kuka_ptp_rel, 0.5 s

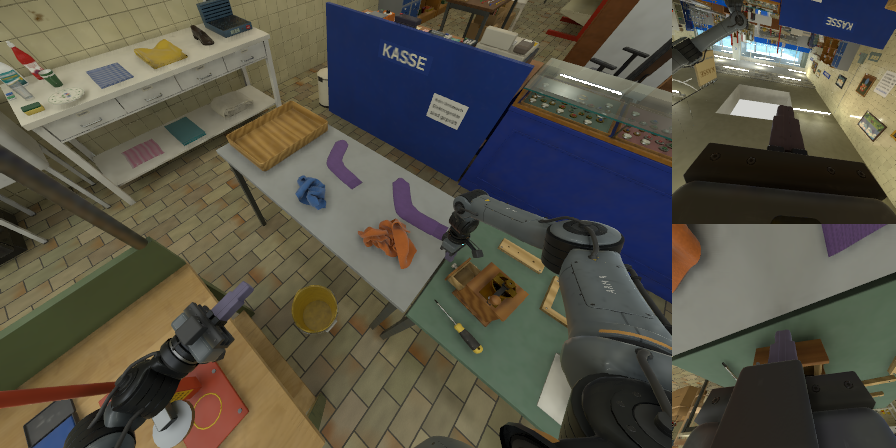R joints 53 61 -88 57 -69 -2 76, 356 -588 48, -24 -4 -97, 17 -98 0, 0. L joints 30 72 -64 133 11 13 57, 409 84 433, 42 -90 9, 91 42 0, 0. Torso joints 578. Base. Camera 222 -29 877, 48 -22 -85, -42 -91 0

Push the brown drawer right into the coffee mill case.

R: PTP_REL {A1 -2.89, A2 3.04, A3 0.48, A4 4.00, A5 2.39, A6 -0.34, A7 0.86}
R: GRIP(0.4)
L: PTP_REL {A1 0.00, A2 -0.08, A3 -0.01, A4 -0.01, A5 -0.01, A6 -0.04, A7 -0.03}
L: GRIP(0.4)
